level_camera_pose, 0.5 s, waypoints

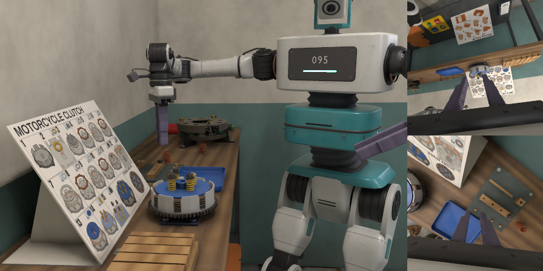R -131 244 1145, 0 100 -1, -34 0 94, 27. L 331 199 784, -83 50 26, -30 0 -95, 40. Base. Camera 1196, 0 20 98, 100 2 0
R467561536500600499466500594027 L583550446417550526470500405040 B500500500

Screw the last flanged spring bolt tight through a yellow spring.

R462567565500600500406500534027
